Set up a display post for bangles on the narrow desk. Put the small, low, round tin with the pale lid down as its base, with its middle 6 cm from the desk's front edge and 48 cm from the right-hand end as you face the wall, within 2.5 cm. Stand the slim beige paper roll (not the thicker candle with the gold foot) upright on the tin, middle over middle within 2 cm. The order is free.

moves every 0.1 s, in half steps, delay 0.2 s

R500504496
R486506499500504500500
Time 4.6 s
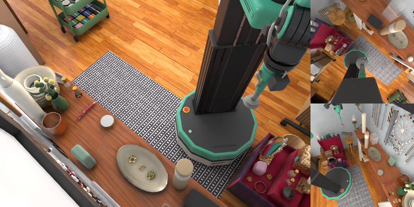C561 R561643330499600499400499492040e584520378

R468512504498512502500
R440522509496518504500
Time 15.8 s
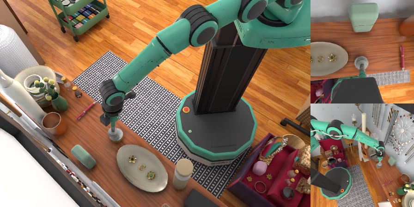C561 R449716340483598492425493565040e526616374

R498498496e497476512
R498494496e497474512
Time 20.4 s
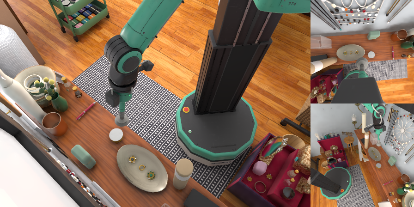C561 R469661326484598488424496565040e535550367

R591484436498500496500
R591492434498500496500
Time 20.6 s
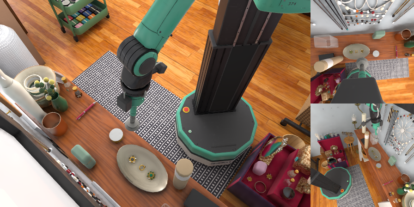C561 R478656319485598487424497565040e540544364

R591502436
R589508436498498496500
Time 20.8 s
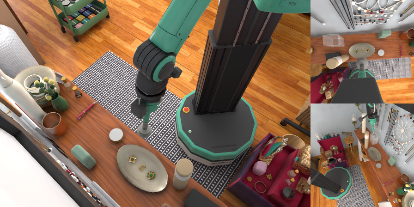C561 R485654315486598487424498565040e545541361

R581508440
R572506447498500496500
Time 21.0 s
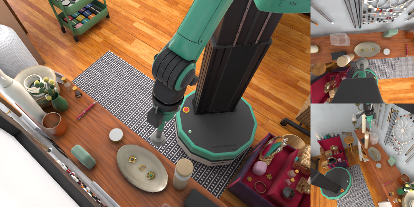C561 R497654307487598486424499565040e549539358

R554506459498500498500
R539506470
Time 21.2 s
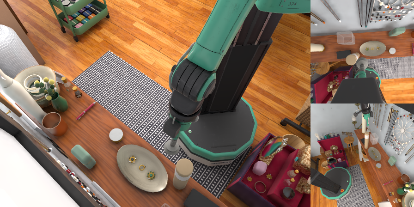C561 R506654300488598485423500564040e554539355

R519504483
hold
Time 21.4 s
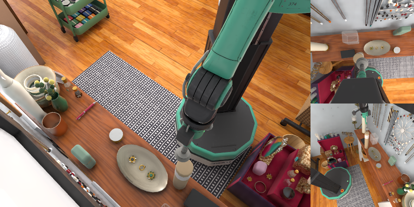C561 R511655297488598485424501564040e557539353

hold
hold
